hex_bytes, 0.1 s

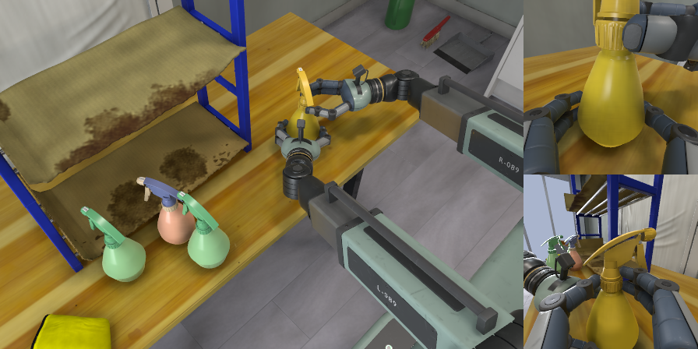R 99 744 794, -97 1 -23, -23 -4 97, 26, tips 0 -22 146, 12 20 147, -12 22 147. L 89 832 793, 11 34 93, 99 0 -12, 74, tips 0 48 145, 12 -44 146, -12 -43 146. Camera 874, -1 79 62, 100 2 0

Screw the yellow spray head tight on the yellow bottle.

800800800800800800EA7800800800800800800800800800800800800800800800872800800800800800800800800800
